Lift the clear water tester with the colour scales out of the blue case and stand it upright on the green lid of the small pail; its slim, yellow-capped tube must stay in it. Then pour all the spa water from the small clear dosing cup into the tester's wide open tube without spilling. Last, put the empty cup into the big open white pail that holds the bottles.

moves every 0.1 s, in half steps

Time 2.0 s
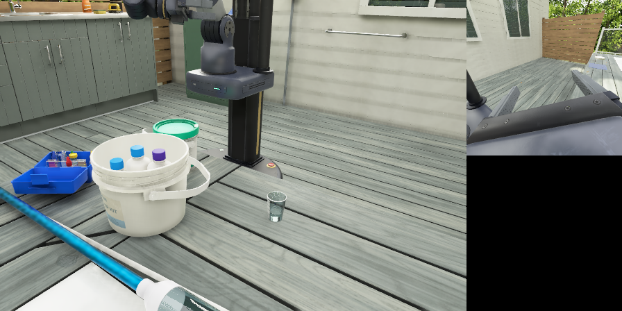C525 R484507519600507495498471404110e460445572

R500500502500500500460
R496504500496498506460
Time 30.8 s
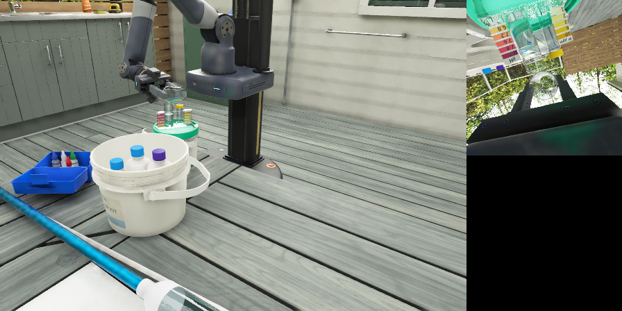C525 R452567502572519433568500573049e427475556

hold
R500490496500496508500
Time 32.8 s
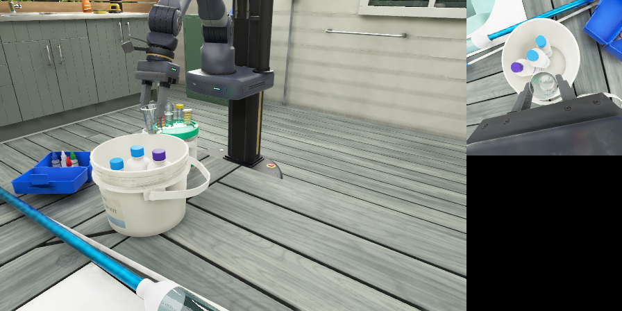C525 R447567450482592465418506557049e470465539

R497506482495486524500
R498504492497492512500
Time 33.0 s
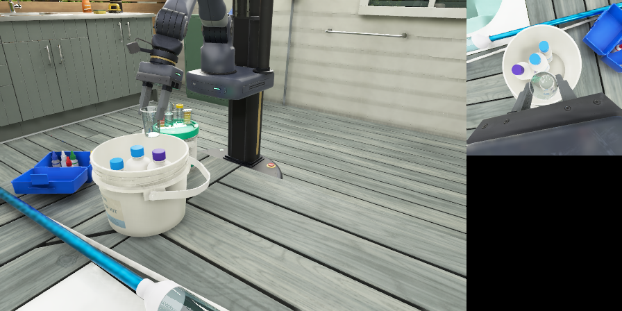C525 R447568448477590463416500554049e472466538

hold
hold
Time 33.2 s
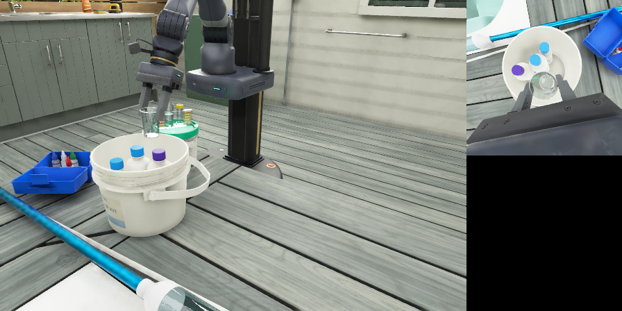C525 R446568448476590463415499553049e472467538

hold
hold
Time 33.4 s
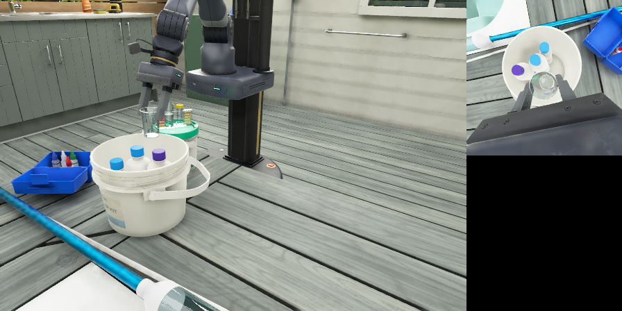C525 R446568448476590463415500553049e472467538

hold
hold
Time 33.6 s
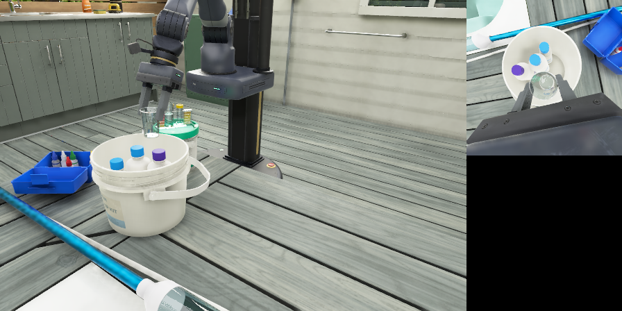C525 R446568448476590463415500553049e472467538

R498498504
hold
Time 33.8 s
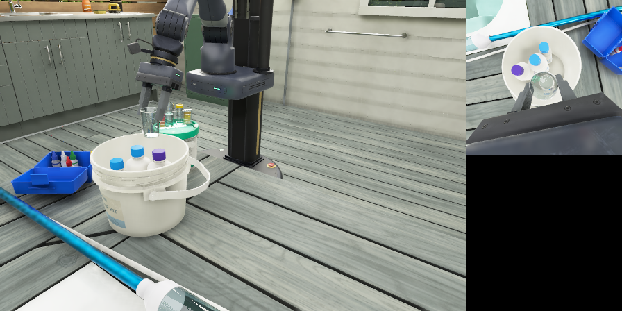C525 R446568449476590463415500553049e472467538

R498498504
hold
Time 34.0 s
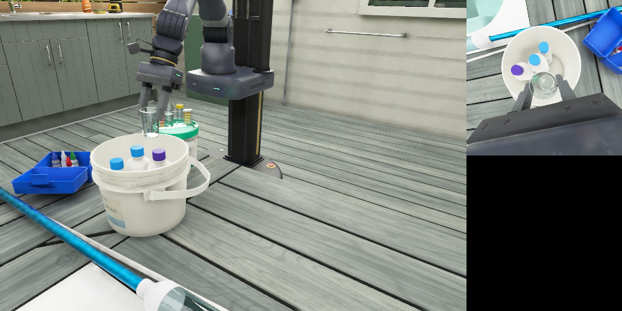C525 R446568449476590463415500553049e472466538

hold
R498514502506502498500
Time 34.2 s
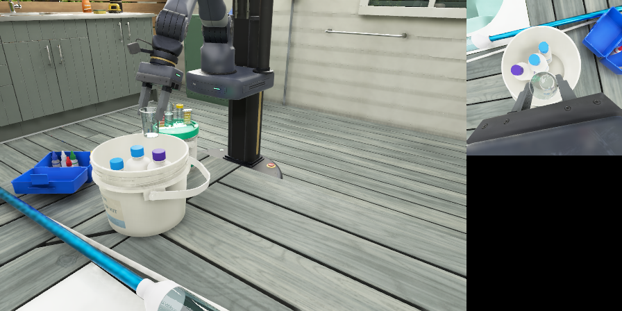C525 R446568449476590464415499553049e472466538

R498534502512502493500
R496560502518502491500
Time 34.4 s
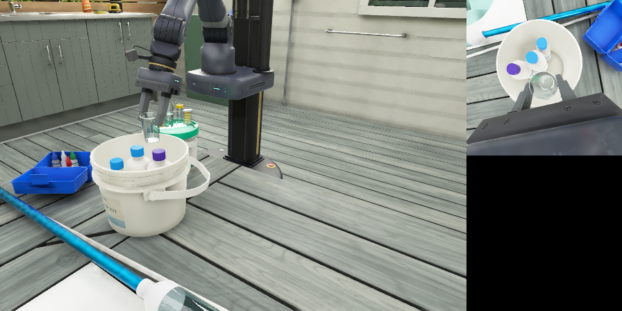C525 R446573449479593469416499554049e471469536

R494576502522502491500
R494588502525504489500
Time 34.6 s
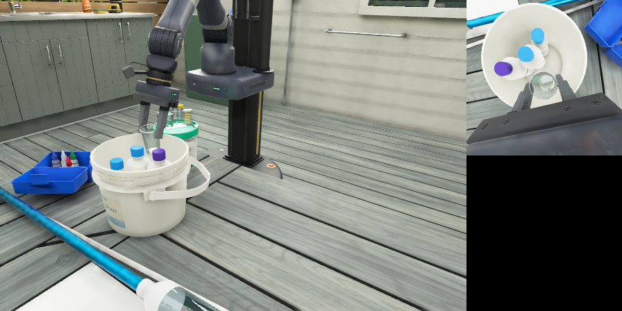C525 R445582449482596478416497555049e470476531

R496590502525504489500
R496590502521502489500
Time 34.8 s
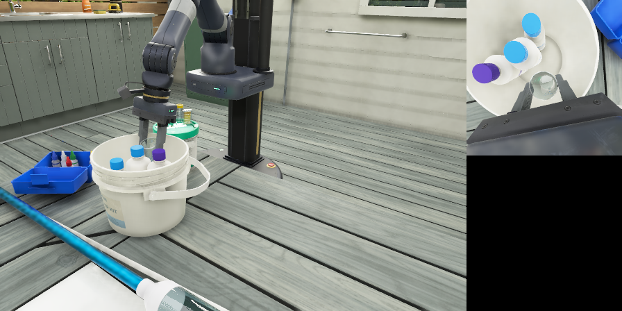C525 R445593449486598487417495555049e468486526

R496584502518502491500
R498576502510502495500
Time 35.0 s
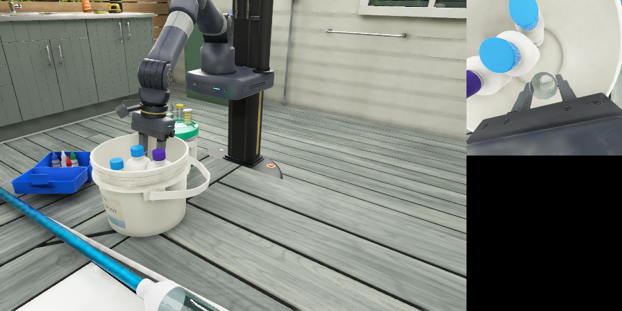C525 R444602449489599494417495556049e466495522

R500568502504502498500
R500558502
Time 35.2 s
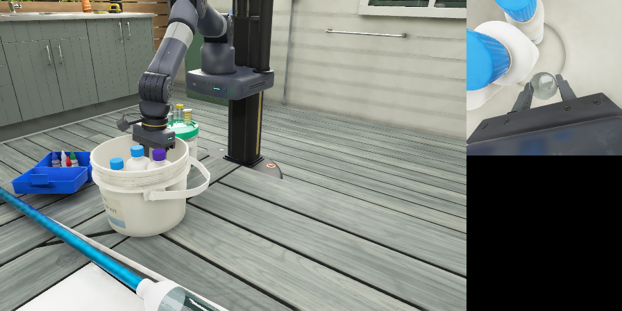C525 R445609449490599495417494556049e466502520

R498544502
R498530502
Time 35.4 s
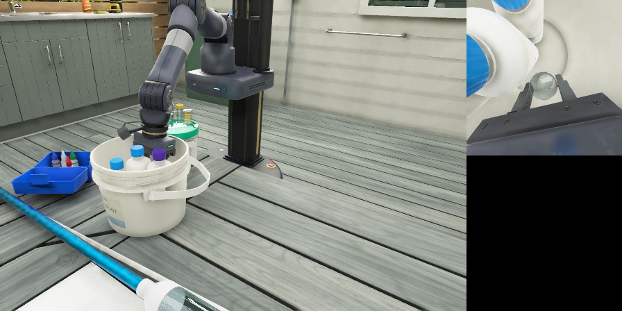C525 R444614449490599495417494556049e466506519

R500524502
R500520502
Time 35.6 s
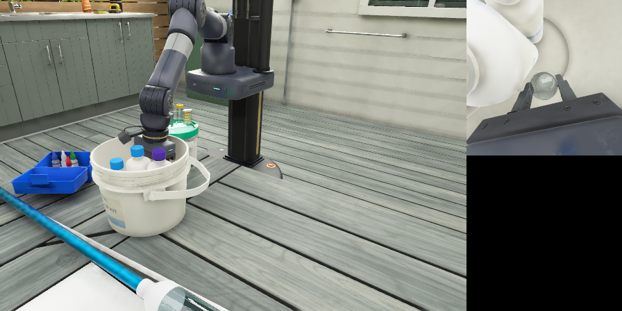C525 R444617449490599494417495556049e466508519

R500518502
R500510502
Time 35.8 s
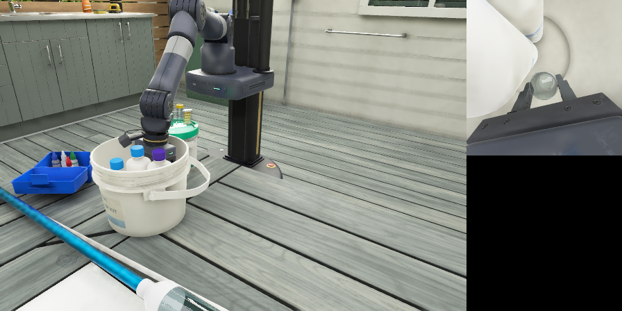C525 R444619449490599494417494556049e465510518

hold
hold
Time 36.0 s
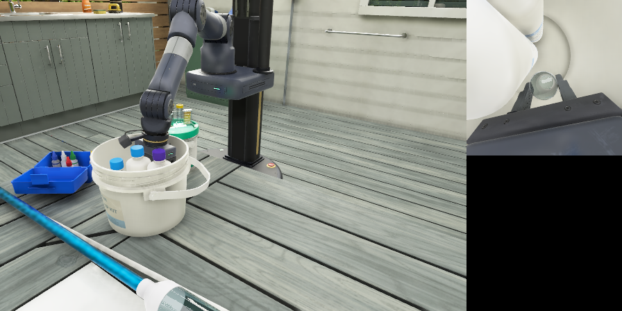C525 R444619449490599494417494556049e466510518

hold
hold
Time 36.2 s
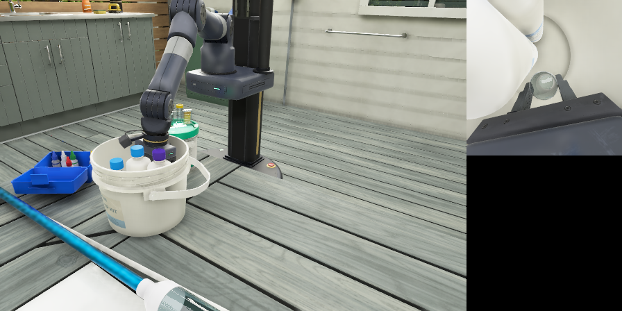C525 R444619449490599494417494556049e466510518

R502498500
hold
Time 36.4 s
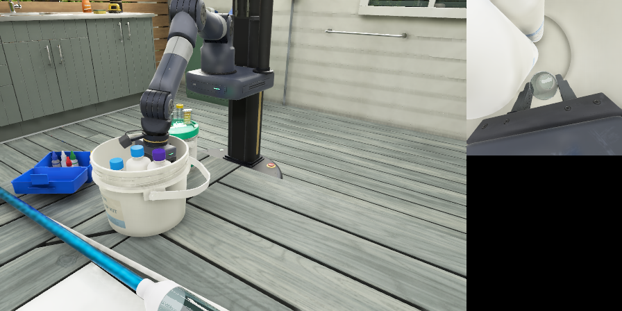C525 R445619449490599494417494556049e466510518

hold
hold
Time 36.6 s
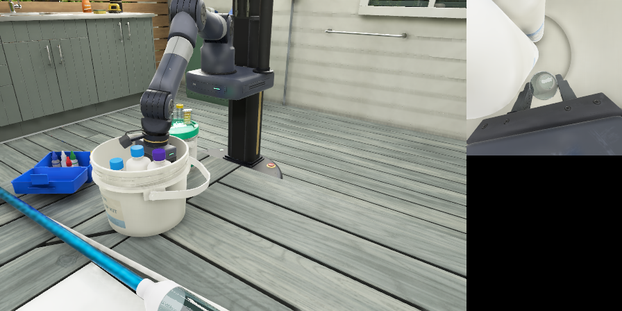C525 R445619449490599494417494556049e466510518

R498498502500500500510
hold
